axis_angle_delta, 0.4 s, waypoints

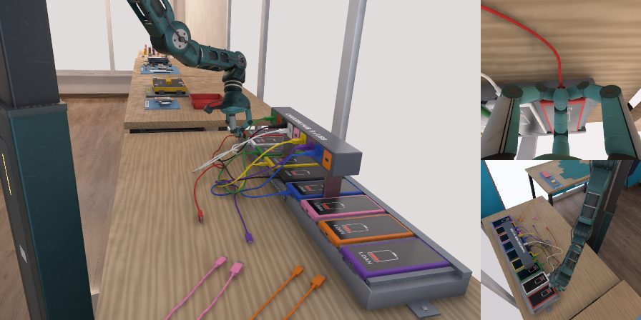R 518 -42 40, 24 -11 -96, 87 46 17, 15, tips 0 -13 138, 15 8 138, 16 -9 119. Base. Camera -324 -898 412, 65 67 -36, 73 -69 4

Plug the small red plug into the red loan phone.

position: 0.7 -0.4 0.1; rotation: -0.28 -0.95 -0.13 0.4; gripper: 1.4; thumb: 0.1 2.3 -2.1; index: -3.1 -1.5 -3.1; middle: 0.0 0.0 0.0
base: 0.0 0.0 0.0
